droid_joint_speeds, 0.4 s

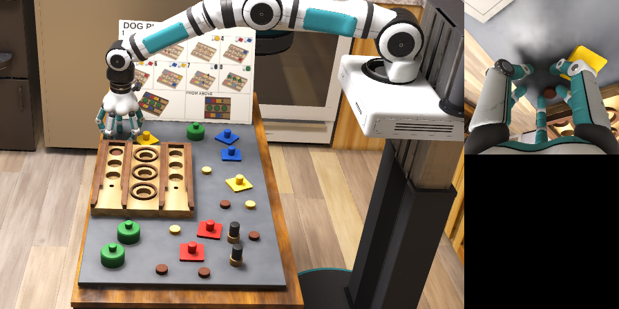R joints 8 78 44 0 58 -108, 772 -104 32, 0 0 -100, -16 99 0, 56, tips 0 -36 147, 35 -12 146, 21 29 147, -21 29 147, -35 -12 146. Torso joints 839. Base. Camera 664 1519 1033, -11 -83 -54, -99 8 9

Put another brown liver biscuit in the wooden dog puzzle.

[0.00, 0.01, 0.00, 0.00, -0.01, 0.00, 0.75, 0.000, 0.017, -0.006, -0.021, 0.009, -0.006, -0.015, -0.020, -0.007, 0.014, -0.019, -0.007, 0.021, 0.008, -0.006, 0.000, 0.000, 0.000, 0.000]
